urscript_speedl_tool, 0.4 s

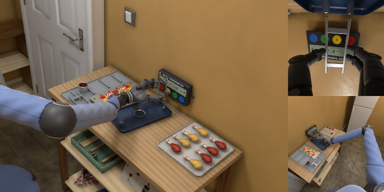R 147 970 1436, 83 6 55, -55 -2 83, 61, tips 0 -42 176, 15 42 178, -15 42 177. Base. Camera 1103, 4 58 81, 100 -6 0

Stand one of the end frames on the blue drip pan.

speedl(in_tool([0.024, 0.000, 0.001, 0.00, 0.00, -0.02]), a=5)
rq_move(177)
set_thumb([0.000, 0.000, 0.000])
set_index([0.000, 0.000, 0.000])
set_middle([0.000, 0.000, 0.000])
set_base([0.000, 0.000, 0.000])
